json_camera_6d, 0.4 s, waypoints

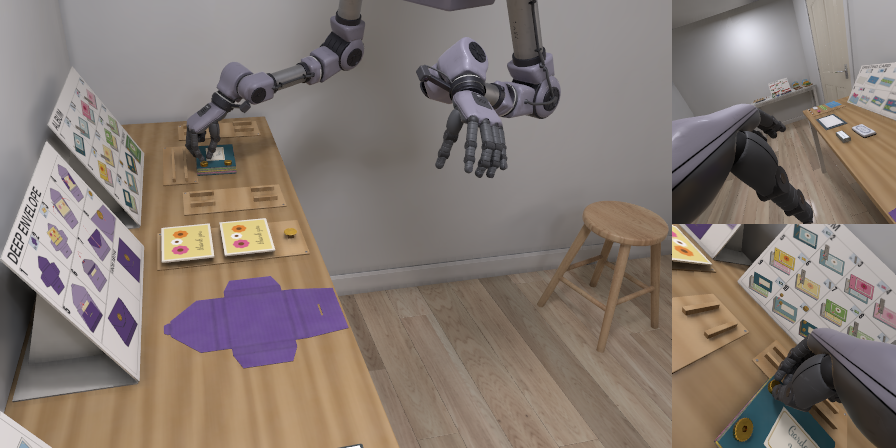R -353 -185 1681, -5 86 51, -89 19 -42, 6, tips 15 37 124, 21 57 125, 5 57 125, -11 40 66, -27 38 60. L 210 -103 1085, -27 96 7, -33 -16 93, 96, tips 15 12 123, 26 -105 124, 5 -106 125, -16 -106 122, -40 -102 103. Base. Camera 752, 3 -86 -50
{"right": {"position": [-0.353, -0.185, 1.681], "rotation": [0.459, 0.474, -0.752, -0.887, 0.193, -0.420], "gripper": 0.006, "thumb": [0.015, 0.037, 0.124], "index": [0.021, 0.057, 0.125], "middle": [0.005, 0.057, 0.125], "ring": [-0.011, 0.040, 0.066], "little": [-0.027, 0.038, 0.060]}, "left": {"position": [0.210, -0.103, 1.085], "rotation": [-0.904, -0.222, -0.365, -0.334, -0.164, 0.928], "gripper": 0.096, "thumb": [0.015, 0.012, 0.123], "index": [0.026, -0.105, 0.124], "middle": [0.005, -0.106, 0.125], "ring": [-0.016, -0.106, 0.122], "little": [-0.040, -0.102, 0.103]}, "base": [0.000, 0.000, 0.000]}

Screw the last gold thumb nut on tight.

{"right": {"position": [-0.355, -0.187, 1.682], "rotation": [0.985, 0.112, -0.128, -0.166, 0.478, -0.862], "gripper": 0.006, "thumb": [0.015, 0.037, 0.124], "index": [0.021, 0.058, 0.125], "middle": [0.005, 0.057, 0.125], "ring": [-0.012, 0.040, 0.065], "little": [-0.027, 0.038, 0.060]}, "left": {"position": [0.210, -0.103, 1.085], "rotation": [-0.904, -0.221, -0.365, -0.335, -0.162, 0.928], "gripper": 0.096, "thumb": [0.015, 0.012, 0.123], "index": [0.026, -0.105, 0.124], "middle": [0.005, -0.106, 0.125], "ring": [-0.016, -0.106, 0.122], "little": [-0.040, -0.102, 0.103]}, "base": [0.000, 0.000, 0.000]}
